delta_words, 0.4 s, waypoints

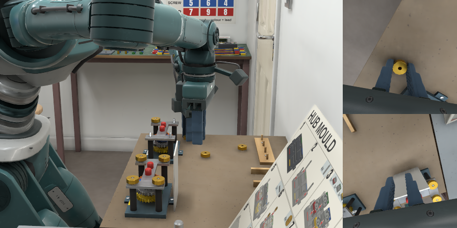R 55 335 970, 0 100 0, -23 0 -97, 21. L 45 471 1375, 0 100 0, 27 0 -96, 25. Base. Camera 485, 0 28 96, 100 1 0

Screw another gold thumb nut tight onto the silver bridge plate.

R right 0 L left 7 up 83 near 8 ccw 11 close 24 B500500500
